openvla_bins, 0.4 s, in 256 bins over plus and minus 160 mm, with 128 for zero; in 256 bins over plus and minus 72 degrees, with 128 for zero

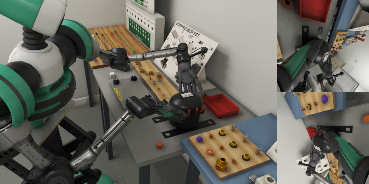R 151 16 925, 53 -61 60, 39 80 46, 33, tips 55 104 75, 27 143 96, 8 161 92, -18 151 89, -40 123 85. L 215 -42 1005, -27 36 -89, -31 -91 -28, 33, tips 55 -104 74, 27 -144 97, 10 -160 93, -11 -150 91, -40 -123 85. Base. Camera 1485, -1 -84 -55

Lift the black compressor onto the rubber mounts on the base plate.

128 127 129 128 128 129 49 128 128 128 128 127 129 127 126 130 128 127 128 128 128 128 127 128 127 128 128 128 48 128 128 128 128 128 128 127 130 130 127 131 131 127 127 127 128 128 128
